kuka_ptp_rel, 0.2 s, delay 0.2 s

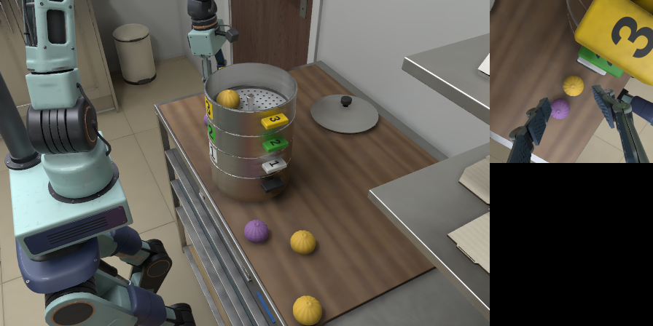R joints -70 21 -49 113 11 51 61, 429 175 174, 10 -10 -99, -70 -71 0, 71. Torso joints 346. Base. Camera 71 -755 789, 32 68 -67, 90 -43 -1

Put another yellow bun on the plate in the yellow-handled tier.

PTP_REL {A1 2.49, A2 3.08, A3 2.83, A4 1.33, A5 2.92, A6 -4.18, A7 -1.98}
GRIP(70.9)
